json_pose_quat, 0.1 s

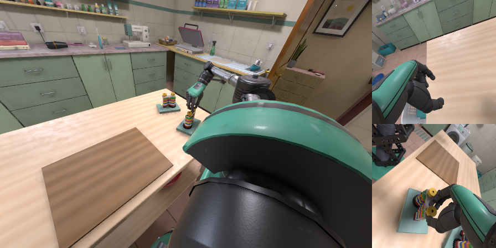R 321 -651 924, 0 0 -100, 26 97 0, 21, tips 15 29 124, 24 65 125, 6 65 125, -10 40 64, -21 39 58. L 550 303 1001, 0 -26 -97, -100 0 0, 31, tips 15 -15 124, 15 -79 125, 6 -44 74, -10 -40 66, -21 -39 60. Base. Head -61 36. Camera 102 -77 1295, 31 -71 -63, -87 -49 12
{"right": {"position": [0.321, -0.651, 0.924], "rotation": [0.001, 0.131, 0.991, 0.001], "gripper": 0.021, "thumb": [0.015, 0.029, 0.124], "index": [0.024, 0.065, 0.125], "middle": [0.006, 0.065, 0.125], "ring": [-0.010, 0.040, 0.064], "little": [-0.021, 0.039, 0.058]}, "left": {"position": [0.550, 0.303, 1.001], "rotation": [0.091, 0.702, -0.701, 0.092], "gripper": 0.031, "thumb": [0.015, -0.015, 0.124], "index": [0.015, -0.079, 0.125], "middle": [0.006, -0.044, 0.074], "ring": [-0.010, -0.040, 0.066], "little": [-0.021, -0.039, 0.060]}, "base": [0.000, 0.000, 0.000], "head": [-1.063, 0.623]}

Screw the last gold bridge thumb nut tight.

{"right": {"rotation": [0.000, 0.131, 0.991, 0.000], "gripper": 0.006, "thumb": [0.016, 0.037, 0.122], "index": [0.023, 0.061, 0.125], "middle": [0.006, 0.061, 0.124], "ring": [-0.010, 0.040, 0.061], "little": [-0.020, 0.039, 0.055]}, "left": {"little": [-0.021, -0.039, 0.059]}, "head": [-1.060, 0.623]}
